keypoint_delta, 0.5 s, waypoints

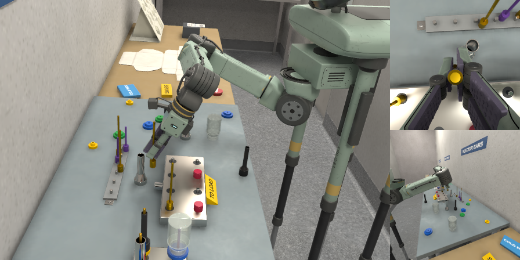R -72 591 961, -48 88 2, 5 0 100, 4. Base. Camera 715, 3 47 88, 100 -7 0

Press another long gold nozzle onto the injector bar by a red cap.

R552528540503501496500501487
